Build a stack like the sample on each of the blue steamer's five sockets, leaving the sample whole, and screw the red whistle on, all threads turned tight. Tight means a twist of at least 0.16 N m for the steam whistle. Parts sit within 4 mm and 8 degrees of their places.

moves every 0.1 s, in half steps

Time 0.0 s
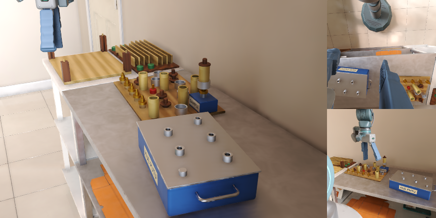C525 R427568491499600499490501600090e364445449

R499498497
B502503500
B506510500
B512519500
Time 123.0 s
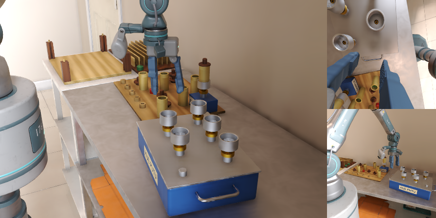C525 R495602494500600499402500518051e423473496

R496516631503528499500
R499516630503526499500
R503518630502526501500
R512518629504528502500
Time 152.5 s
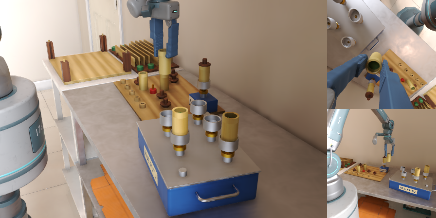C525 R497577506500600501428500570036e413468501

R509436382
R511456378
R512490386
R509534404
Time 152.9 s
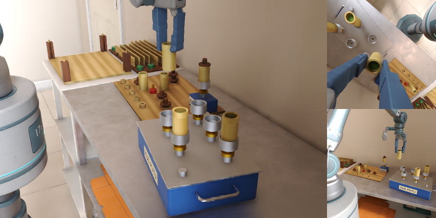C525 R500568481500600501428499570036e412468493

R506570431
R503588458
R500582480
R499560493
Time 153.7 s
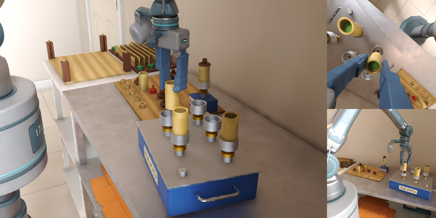C525 R501590470500600500428500570036e422474487

hold
hold
hold
R497496503
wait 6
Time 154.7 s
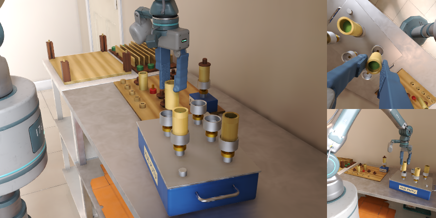C525 R501589471500600500428500570036e422474487

R490502493
R482508486
R484512487502500501500
R490514493
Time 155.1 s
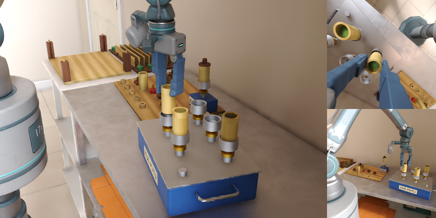C525 R499591468500600501428499570036e421473486

R496516498
R497516501
R497516501
R497512501
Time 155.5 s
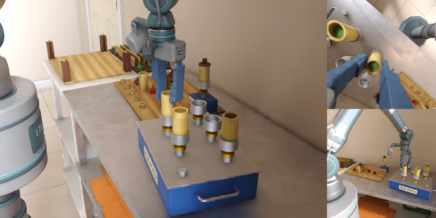C525 R498596468499600501428499570036e423475485

R497506501
hold
hold
R499498502
hold
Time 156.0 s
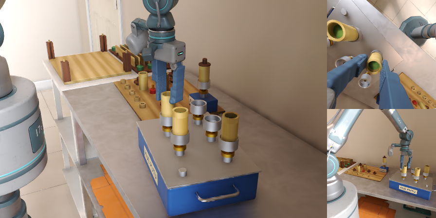C525 R498596468499600501428499570036e424475485

R497498501
hold
R497496501
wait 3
R499498502500500500511
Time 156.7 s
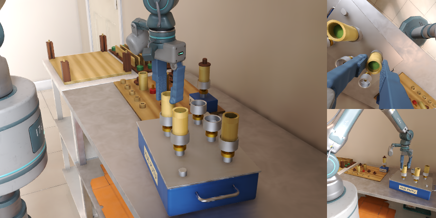C525 R499596468499600501428499570036e424475485

hold
hold
hold
hold
hold
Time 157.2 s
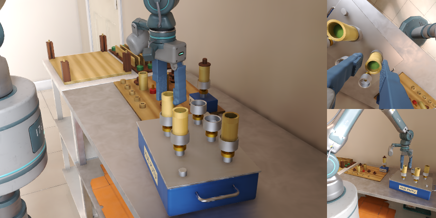C525 R499596468499600501428499570047e424475485

R494496504
R491492505
R493478506
R496464509
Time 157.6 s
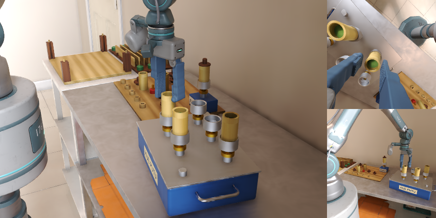C525 R498593469499600501428499570047e422474486

R498456530
R498458556
R498480591
R496508616
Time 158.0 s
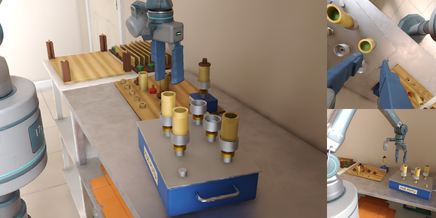C525 R498588483499600501428499570047e419471491

R496524627
R498528627
R495530628
R498530627
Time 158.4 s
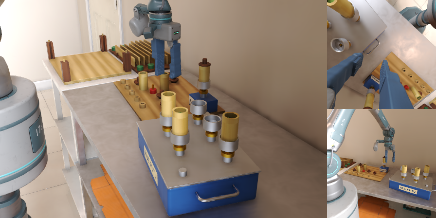C525 R497593507499600500428499570047e421472502

R498530627
R498530627
R496532627
R496532627
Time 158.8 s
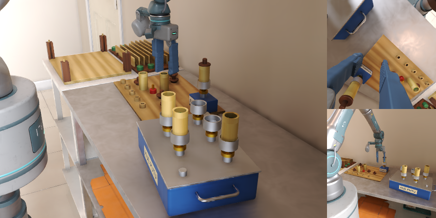C525 R497602538499600499428500570047e425476515

R498530627501500498500
R498530627
R498530627
R498530626
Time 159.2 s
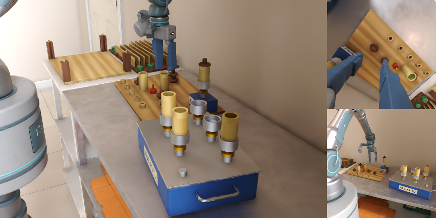C525 R496608566500600498428501570047e429484530

R498530626
R497532623
R497532610
R499530589
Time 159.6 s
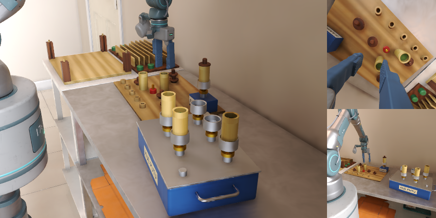C525 R496616591500600498428501570047e432495545

R500528556
R498524530
R500512511
hold
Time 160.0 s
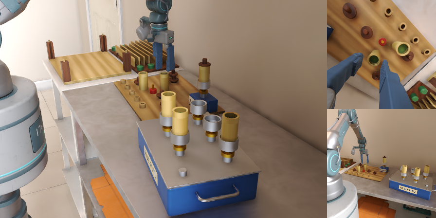C525 R496620598500600499428501570047e433501550

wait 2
R499498497
hold
R499498493
hold
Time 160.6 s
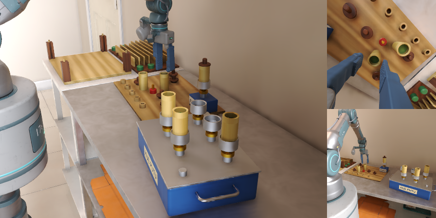C525 R496620597500600499428500570047e434501550

hold
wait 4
R499506497
R496518498
R496530498
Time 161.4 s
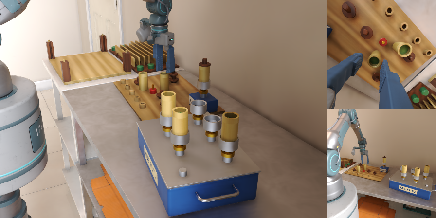C525 R496623597500600499428500570047e434502550

R499532497
R502524496
R502512494
R500502496
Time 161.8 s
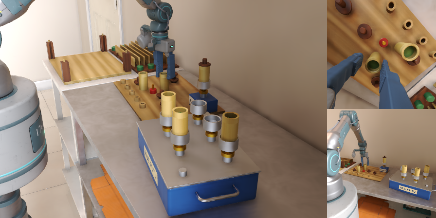C525 R497628597500600499428500570047e436505551

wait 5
R498496499
hold
hold
R497496497
hold
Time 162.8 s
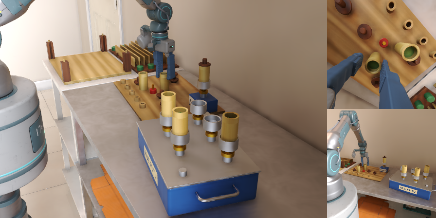C525 R496628597500600499428500570047e436505551

R499496497500500500460
R498496499500500500460
R498496499501500498460
R498496499501500498460
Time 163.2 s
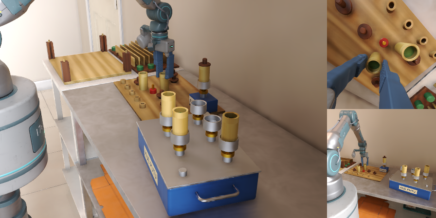C525 R496628597500600500428501570036e436505551

R499498497502500501490
R499498497502500501490
R499494497500500500490
R497480497
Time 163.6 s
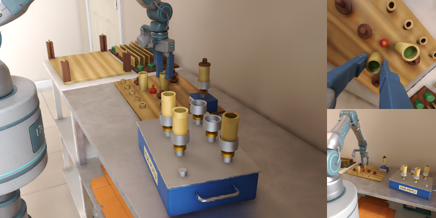C525 R496628597500600500428500570036e436505551

R497458497
R500424485
R504398469
R512394442
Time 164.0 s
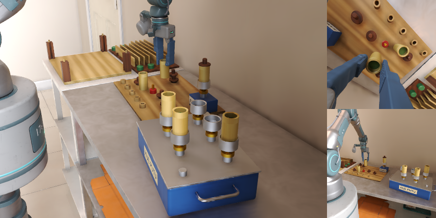C525 R497611592501600500428500570036e432496546

R517408414
R523426395
R526440385
R528450379
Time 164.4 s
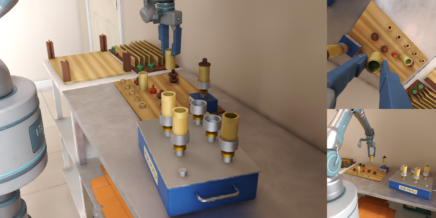C525 R503596570500600501428499570036e429485532

R528456375
R528458375
R528458375
R527458377
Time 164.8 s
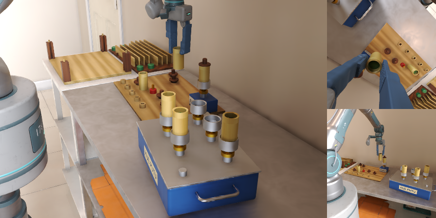C525 R509587543500600501428499570036e428479519

R528458375
R528456375
R529456376
R527458377
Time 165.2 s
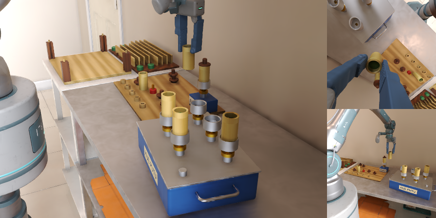C525 R515579520500600501428499570036e428477507

R527458377
R527460377
R529462377
R529472376
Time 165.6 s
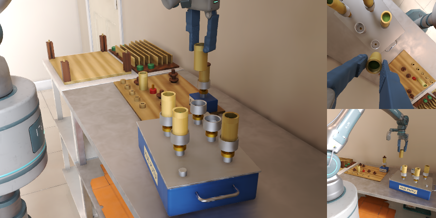C525 R522570489500600501428499570036e430479496

R527488377496500498500
R526518385
R523546401
R517570431
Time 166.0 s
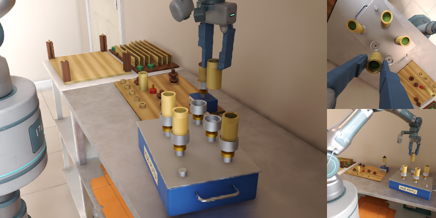C525 R528576466499600501428499570036e437486485

R508580462
R502564486
R498542499
R497518503
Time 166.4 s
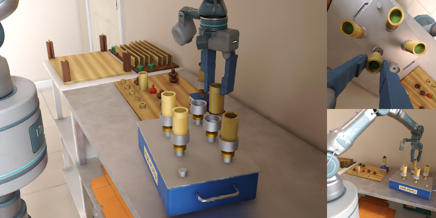C525 R529588462500600500428500570036e441490482

hold
hold
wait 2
R498498506
R497498507
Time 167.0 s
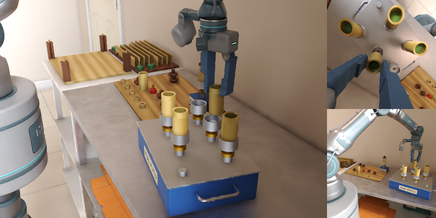C525 R529589462500600500428500570036e441491482

R498498506
hold
hold
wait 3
R490500493502500501500
